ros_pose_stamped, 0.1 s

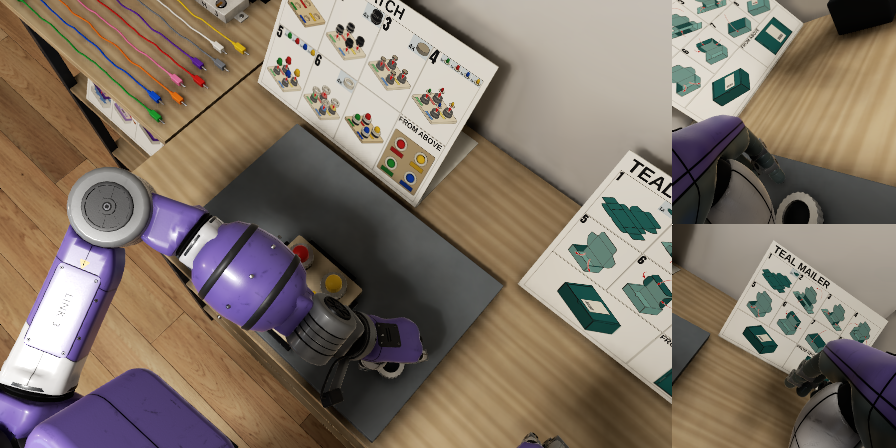R 500 -180 268, 0 0 -100, 100 0 0, 96, tips 15 -12 123, 21 106 124, 4 106 125, -13 107 122. L 534 15 60, -1 0 -100, -85 52 0, 40, tips 15 -9 125, 15 -84 126, 6 -43 74, -10 -40 66. Base. Camera 350 -79 987, 26 33 -91, 77 -63 0
right_pose: {position: {x: 0.5005, y: -0.1802, z: 0.2683}, orientation: {x: 0.707, y: 0.707, z: 0.000, w: 0.000}}
right_gripper: {position: 0.0960}
right_thumb: {thumb_x: 0.0149, thumb_y: -0.0120, thumb_z: 0.1231}
right_index: {index_x: 0.0211, index_y: 0.1056, index_z: 0.1242}
right_middle: {middle_x: 0.0039, middle_y: 0.1063, middle_z: 0.1253}
right_ring: {ring_x: -0.0126, ring_y: 0.1067, ring_z: 0.1216}
left_pose: {position: {x: 0.5342, y: 0.0153, z: 0.0599}, orientation: {x: 0.490, y: -0.871, z: 0.000, w: 0.004}}
left_gripper: {position: 0.0397}
left_thumb: {thumb_x: 0.0153, thumb_y: -0.0091, thumb_z: 0.1245}
left_index: {index_x: 0.0150, index_y: -0.0844, index_z: 0.1256}
left_middle: {middle_x: 0.0063, middle_y: -0.0432, middle_z: 0.0742}
left_ring: {ring_x: -0.0097, ring_y: -0.0403, ring_z: 0.0657}
base: {forward: 0.0000, left: 0.0000, turn_left: 0.000}

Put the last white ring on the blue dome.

right_pose: {position: {x: 0.5002, y: -0.1802, z: 0.2687}, orientation: {x: 0.707, y: 0.707, z: 0.001, w: 0.000}}
left_pose: {position: {x: 0.5353, y: 0.0152, z: 0.0579}, orientation: {x: 0.499, y: -0.867, z: 0.000, w: 0.002}}
left_gripper: {position: 0.0399}
left_thumb: {thumb_x: 0.0156, thumb_y: -0.0084, thumb_z: 0.1245}
left_index: {index_x: 0.0148, index_y: -0.0850, index_z: 0.1256}
left_middle: {middle_x: 0.0063, middle_y: -0.0432, middle_z: 0.0743}
left_ring: {ring_x: -0.0097, ring_y: -0.0401, ring_z: 0.0653}
base: {forward: 0.0001, left: 0.0001, turn_left: 0.000}
